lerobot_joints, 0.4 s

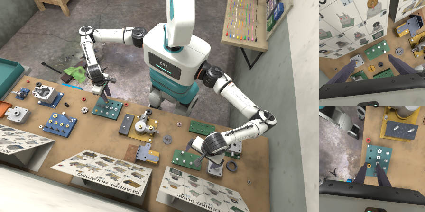R joints 85 62 -82 120 90 -94 -52, 387 -260 115, 0 1 -100, 94 35 0, 34. L joints 92 75 -73 106 96 -108 32, 400 400 213, 0 0 -100, -1 -100 0, 128. Torso joints 391. Base. Camera 674 333 1090, -39 -26 -88, -59 81 2
{"right_j1.pos": 85.0, "right_j2.pos": 61.9, "right_j3.pos": -82.5, "right_j4.pos": 120.3, "right_j5.pos": 89.8, "right_j6.pos": -93.6, "right_j7.pos": -52.0, "right_grip.pos": 27, "left_j1.pos": 92.3, "left_j2.pos": 74.9, "left_j3.pos": -73.0, "left_j4.pos": 106.0, "left_j5.pos": 96.3, "left_j6.pos": -108.2, "left_j7.pos": 32.0, "left_grip.pos": 100, "t1.pos": 390.6, "forward.pos": 0.0, "left.pos": 0.0, "turn_left.pos": 0.0}

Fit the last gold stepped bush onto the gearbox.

{"right_j1.pos": 83.3, "right_j2.pos": 66.8, "right_j3.pos": -87.2, "right_j4.pos": 119.3, "right_j5.pos": 86.2, "right_j6.pos": -88.4, "right_j7.pos": -57.7, "right_grip.pos": 27, "left_j1.pos": 92.5, "left_j2.pos": 74.8, "left_j3.pos": -72.9, "left_j4.pos": 106.0, "left_j5.pos": 96.4, "left_j6.pos": -108.5, "left_j7.pos": 32.0, "left_grip.pos": 100, "t1.pos": 389.0, "forward.pos": 0.0, "left.pos": 0.1, "turn_left.pos": 0.0}
